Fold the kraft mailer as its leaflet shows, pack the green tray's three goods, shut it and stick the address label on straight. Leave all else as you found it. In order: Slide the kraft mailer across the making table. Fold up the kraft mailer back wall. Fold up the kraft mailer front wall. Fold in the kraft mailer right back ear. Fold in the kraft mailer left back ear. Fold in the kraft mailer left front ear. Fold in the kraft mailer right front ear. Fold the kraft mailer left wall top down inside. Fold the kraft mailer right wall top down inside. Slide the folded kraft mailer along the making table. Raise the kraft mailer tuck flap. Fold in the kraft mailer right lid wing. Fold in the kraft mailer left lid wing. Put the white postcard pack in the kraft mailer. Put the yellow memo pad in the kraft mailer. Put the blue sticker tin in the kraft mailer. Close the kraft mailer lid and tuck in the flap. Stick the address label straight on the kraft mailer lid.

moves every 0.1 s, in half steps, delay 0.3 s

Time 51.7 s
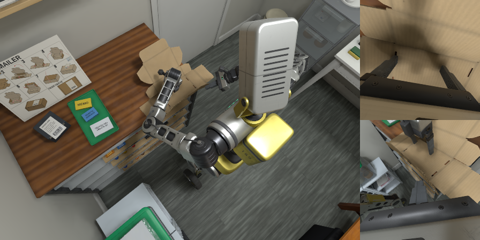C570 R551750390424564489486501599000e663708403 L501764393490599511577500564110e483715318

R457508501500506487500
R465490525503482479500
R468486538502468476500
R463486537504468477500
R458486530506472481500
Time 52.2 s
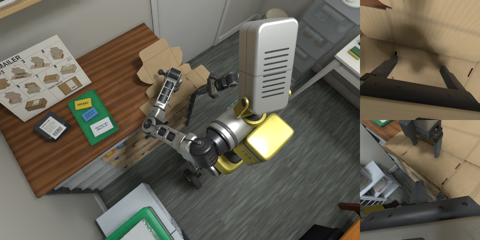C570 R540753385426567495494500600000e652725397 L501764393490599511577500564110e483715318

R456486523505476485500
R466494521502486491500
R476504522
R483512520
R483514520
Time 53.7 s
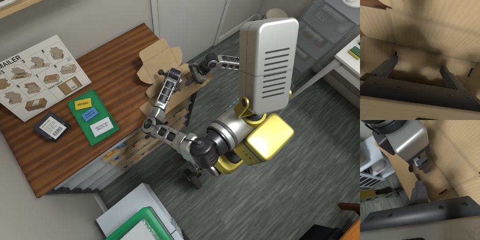C570 R525754399445581480465500594000e626722411 L501764393490599511577500564110e483715318

hold
hold
hold
hold
R500514500
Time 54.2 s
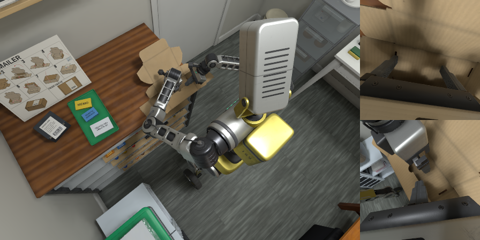C570 R525754399445581480465500594000e626722411 L501764393490599511577500564110e483715318

hold
hold
hold
hold
hold
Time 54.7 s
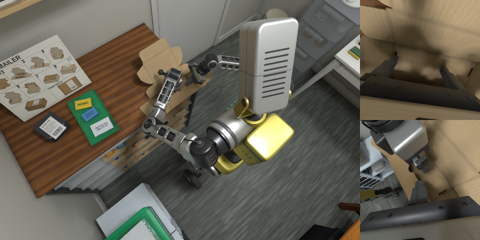C570 R525754399445581480466499594000e626722411 L501764393490599511577500564110e483715318

hold
R500514500
hold
hold
hold
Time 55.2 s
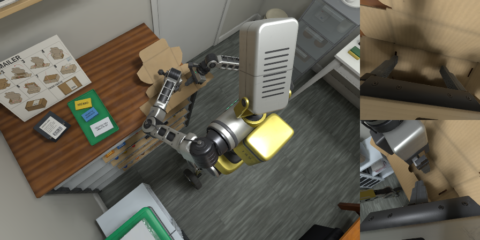C570 R525754400445581480466499594000e626722411 L501764393490599511577500564110e483715318

hold
hold
hold
hold
R501514498
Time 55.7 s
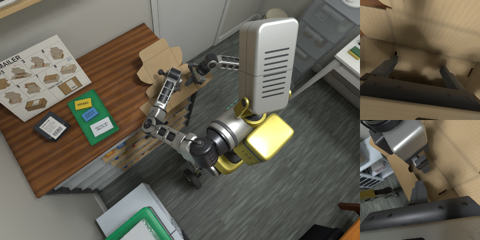C570 R525755400445581480466499594000e626723411 L501764393490599511577500564110e483715318

hold
hold
hold
hold
hold
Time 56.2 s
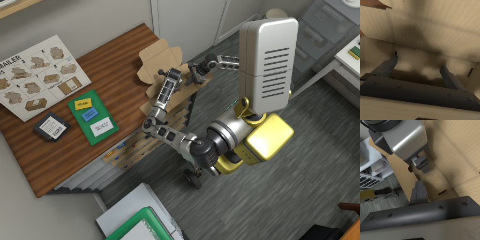C570 R524755400445581480466499594000e626723411 L501764393490599511577500564110e483715318

hold
hold
hold
hold
hold
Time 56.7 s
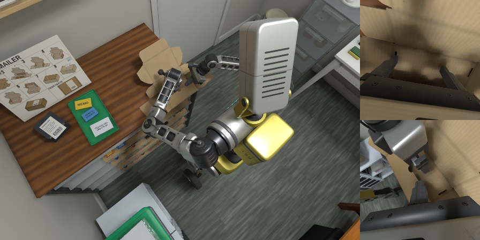C570 R524755400445581481466499594000e626723411 L501764393490599511577500564110e483715318

R501514498
hold
R504510495
R509492489
R518474479
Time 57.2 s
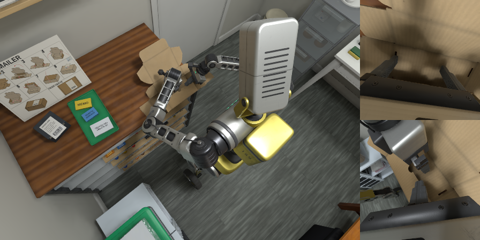C570 R524755400445581481466499594000e626723411 L501764393490599511577500564110e483715318

R529472469
R537482463497504500500
R546504468495516509500
R553524472493528515500
R558538468493534518500
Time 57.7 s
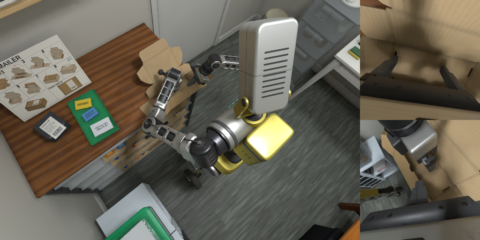C570 R528749395445581481466499594000e628721412 L501764393490599511577500564110e483715318

R547524466493536520500 L498520493
R535476490485534505500
R529444525473530485500
R529438549468526476500
R532446558468524476500
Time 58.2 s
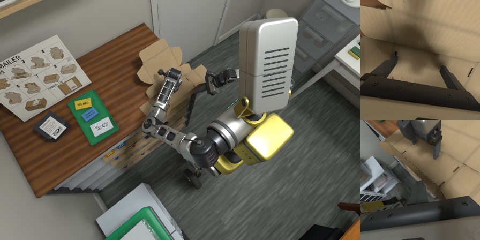C570 R541752386429570494493502600000e649723401 L501764393490599511577500564110e483715318

R535456567467522480500
R534466574466520487500
R533474575463518500500
R532478577460518513540e550460488
R519484582460518519540
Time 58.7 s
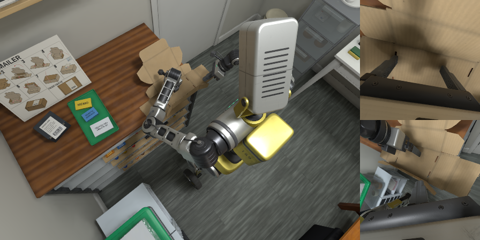C570 R550737401441579488519529594000e652713409 L501764393490599511577500564110e483715318

R502492584460518519540
R475510573460518519540
R451524563463518519540
R436534550462518517534
R431538544462518517500
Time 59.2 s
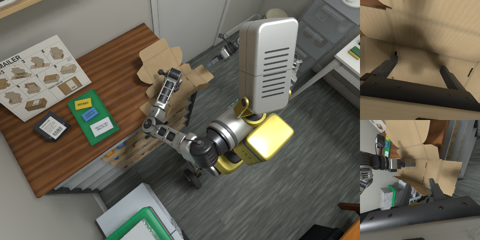C570 R555733423428563472527564572061e659706408 L501764393490599511577500564110e483715318

R430540542462518517500
R432538539462518517500
R443532530470514514500
R458524522479510509500
R477512512489506504500
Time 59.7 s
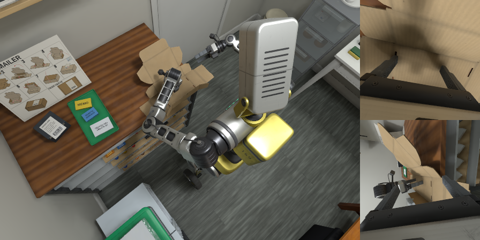C570 R538742436414537466523589539110e641722407 L501764393490599511577500564110e483715318

hold
R499502502
hold
R496502499500498500500
R480504486501486498500
R464506472503474497500
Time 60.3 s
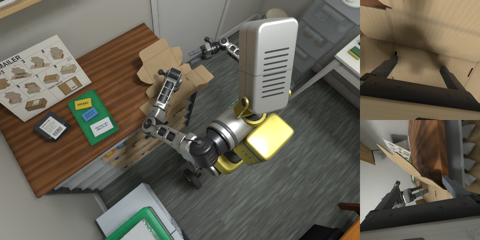C570 R531745440410527467520595525110e630727406 L501764393490599511577500564110e483715318

R455506467501470496500
R459504465501470496500
R486494470503480497500
R514484475
R525482474
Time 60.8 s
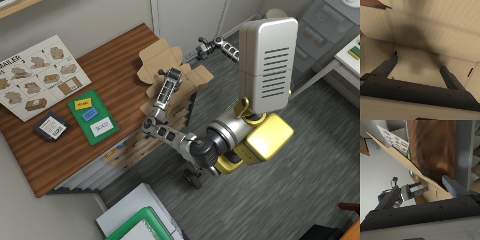C570 R524746435416529454517594529110e620726409 L501764393490599511577500564110e483715318

R519480472
R509478468497500500500
R497478466
R487480466
R482486466e504502498
